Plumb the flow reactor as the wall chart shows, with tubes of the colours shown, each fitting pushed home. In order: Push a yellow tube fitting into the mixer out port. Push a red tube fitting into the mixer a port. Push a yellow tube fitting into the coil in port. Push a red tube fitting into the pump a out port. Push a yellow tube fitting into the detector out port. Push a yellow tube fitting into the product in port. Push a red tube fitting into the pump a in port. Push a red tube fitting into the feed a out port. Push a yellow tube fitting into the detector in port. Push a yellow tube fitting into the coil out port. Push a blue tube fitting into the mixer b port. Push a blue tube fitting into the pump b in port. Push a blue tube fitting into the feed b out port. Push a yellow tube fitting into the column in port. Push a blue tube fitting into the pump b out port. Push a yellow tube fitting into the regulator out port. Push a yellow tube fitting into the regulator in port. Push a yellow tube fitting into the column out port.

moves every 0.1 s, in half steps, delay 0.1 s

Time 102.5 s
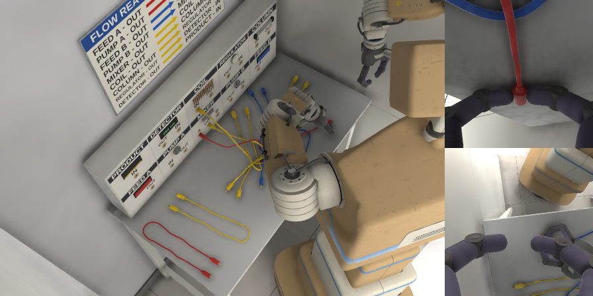C560 R591792472514598485427500431022t500480630i500519630e625701455 L564850470548585522459500591014t500516629i500486630e515754412

Lt500503502i500496502
Lt500495501i500503501
Li500504501
L499500494
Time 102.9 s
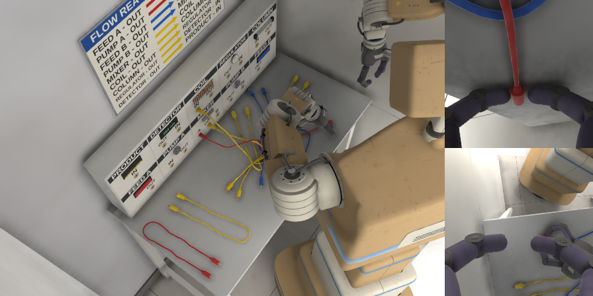C560 R591792472514598485427500431022t500480630i500519630e625701455 L564849471548585522459500591013t500515630i500485630e515754412

Lt500501499i500502499
Lt500493495i500514492
Lt500485489i500524482
Lt500481487i500528478
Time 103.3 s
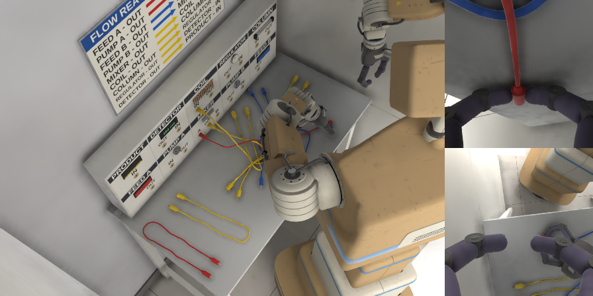C560 R591792472514598485427500431022t500480630i500519630e625701455 L564850470548585522459500591008t500513629i500488629e515754412

hold
Lt500481487i500529478
hold
hold
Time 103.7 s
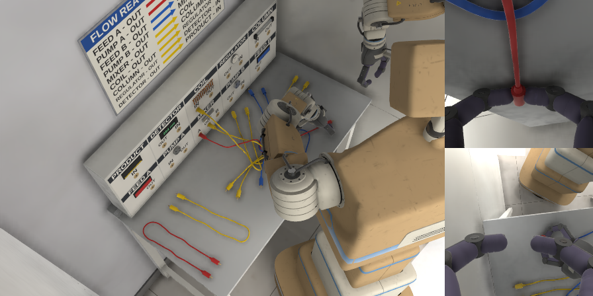C560 R591792472514598485427500431022t500480630i500519630e625701455 L564850470548585522459500591008t500512629i500488629e515754412

hold
hold
L497490495
L495478495
L493462495500498500500t500482487i500527479
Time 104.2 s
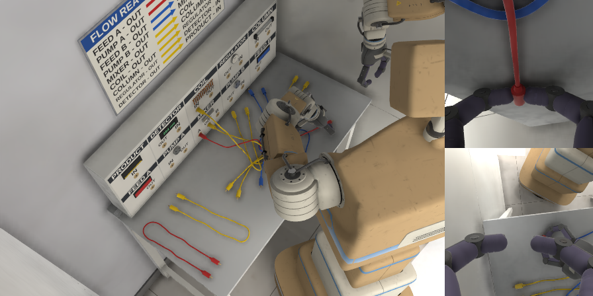C560 R591792472514598485427500431022t500480630i500519630e625701455 L563849470548585522459500591008t500512629i500488630e514753412

L491446492500492500500t500485490i500523483
L485426491500480500500t500489493i500519488e432454505
L482406488500468498500t500491495i500514491
L476396485500462498500t500490494i500516490
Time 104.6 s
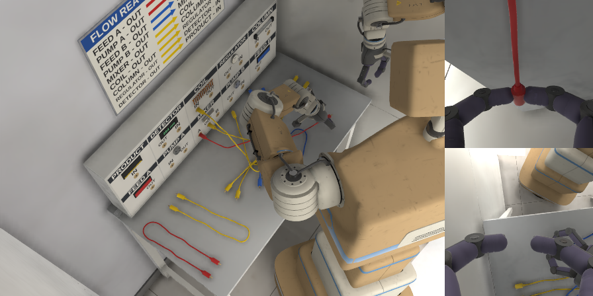C560 R591792472514598485427500431022t500480630i500519630e625701455 L560835469545585529447499585008t500512629i500488630e499743414

L470398478500460500500t500488493i500519488
L454418464498462500500t500486491i500522485
L438438451498460500500t500484489i500524482
L426468441500460500500t500482487i500527479e430480464
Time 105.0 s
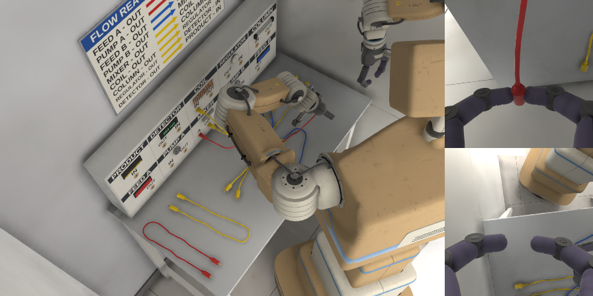C560 R591792472514598485427500431022t500480630i500519630e625701455 L551818463535585540425499566008t500512629i500488630e484733409

L419492433500460500500t500481485i500529476e433492458
L418510431498460500500e438508453
L420514431498460500500t500481486e444510452
L420516431498458500500
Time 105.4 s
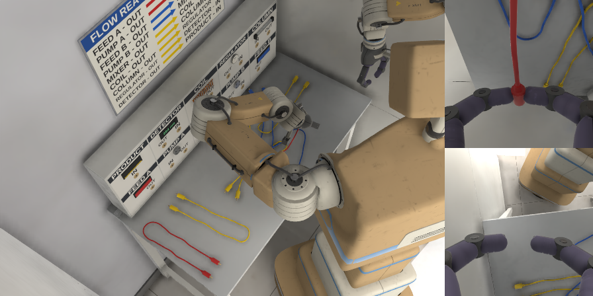C560 R591792472514598485427500431022t500480630i500519630e625702455 L536817452524585548411500545007t500512629i500488630e473733402

L420516431500460500500
L419516433500460500500
L419516433500460500500t500484489i500526481
L419516433500458500500i500524482
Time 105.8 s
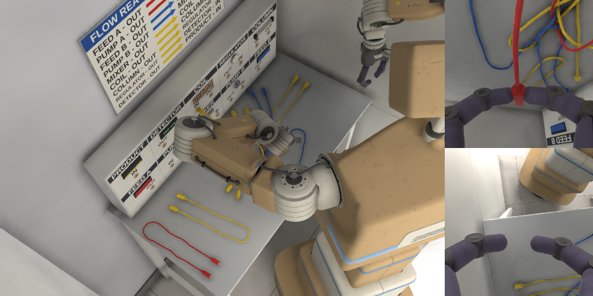C560 R591792472514598485427500431022t500480630i500519630e625701455 L516821437508585553401500514007t500512629i500488630e460737387

L421516434500460502500t500485490e467508440
L421514436500460502500t500488492i500519487e468504437
L420514439500460502500t500492495i500515491e469504431
L415518447500458500500e472502425
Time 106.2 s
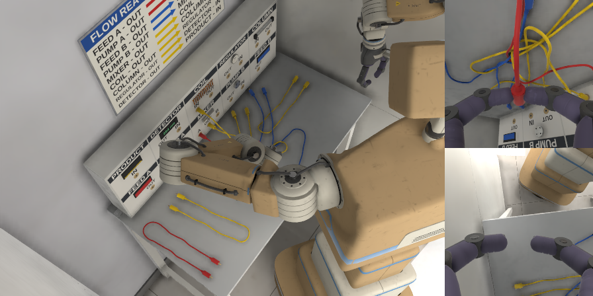C560 R591792472514598485427500431022t500480630i500519630e625701455 L499825424492585553401500486008t500512629i500488630e453738373

L410520458500458500500
L407522478500460500500
L405524498500460502500
L407526518500460502500
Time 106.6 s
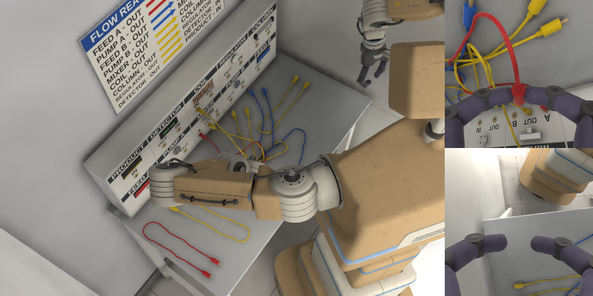C560 R591792472514598485427500431022t500480630i500519630e625701455 L482829418480585549408500461008t500512629i500488630e450738363

L408526535502460500500t500490494i500516490
L412528544500460500500t500488492i500519487
L417528547500460500500t500486491i500522485e518510552
L423530550500460502500t500484489i500524482
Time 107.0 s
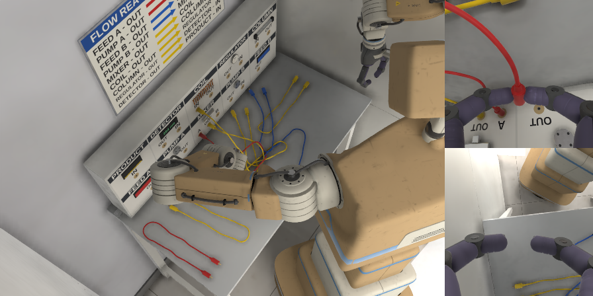C560 R591792472514598485427500431022t500480630i500519630e625701456 L460837427465585540425500434008t500512629i500488630e452739368

L435526548500466502500t500482487i500527479
L450522539500476500500t500481486i500529476
L464516530500486500500
L483506515
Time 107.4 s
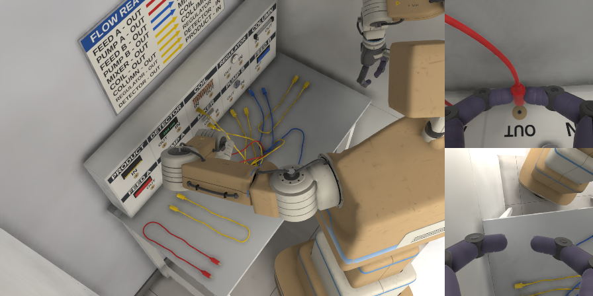C560 R591792472514598485427500431022t500480630i500519630e625701456 L449842435459585533438500421007t500512629i500488630e455742375

Lt500482487i500528478
L502496498t500485490i500523483
L502496498t500489493i500519488
L500496500t500492495i500515491
L494490509498500498500
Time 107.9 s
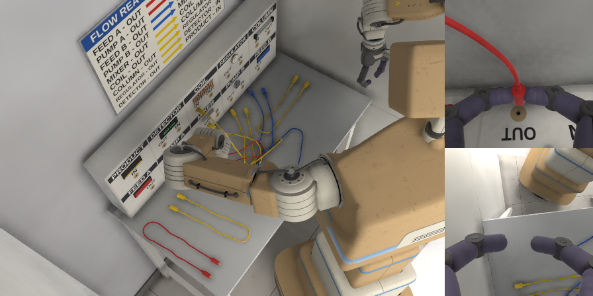C560 R591792472514598485427500431022t500480630i500519630e625701456 L447843436458585532439500421007t500512629i500488630e456743376

L487486516497500495500
L484488517497500495500
L487494512
L488494510
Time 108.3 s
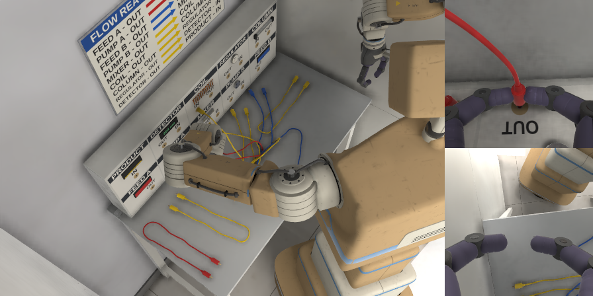C560 R591792472514598485427500431022t500480630i500519630e625701456 L445841439460586531439500421008t500512629i500488630e456742377

L488494508
L493494505
L495494503t500489493i500518488
Lt500487492i500520486
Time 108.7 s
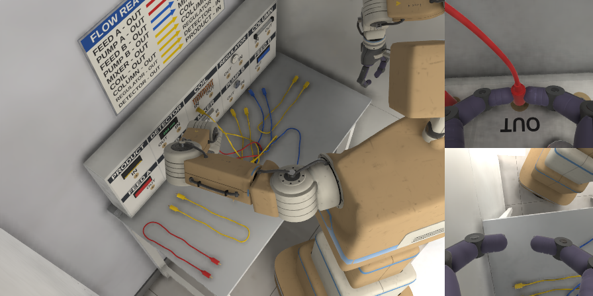C560 R591792472514598485427500431022t500480630i500519630e625701455 L443841440461587531439500421008t500512629i500488630e457742378

Lt500485490i500523483
Lt500483488i500527479
L495494505t500481486i500529476
L491494506
L488492508
